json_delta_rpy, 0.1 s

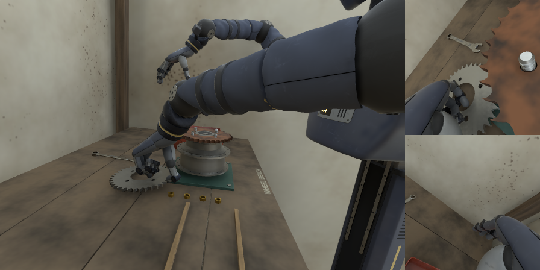R 563 -319 251, 0 0 -100, 98 -21 0, 96, tips 15 -12 123, 21 106 124, 4 106 125, -13 107 122, -28 104 102. L 580 47 12, -11 8 -99, -80 59 13, 31, tips 16 -15 107, 16 -78 107, 6 -43 71, -10 -41 63, -21 -39 56. Base. Camera 546 513 246, -13 -96 -23, -99 11 8

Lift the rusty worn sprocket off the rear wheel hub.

{"left": {"position": {"x": -0.1, "y": 0.3, "z": 6.6}, "grip": 0.31, "middle": {"middle_x": 0.0, "middle_y": 0.3, "middle_z": 1.1}}}
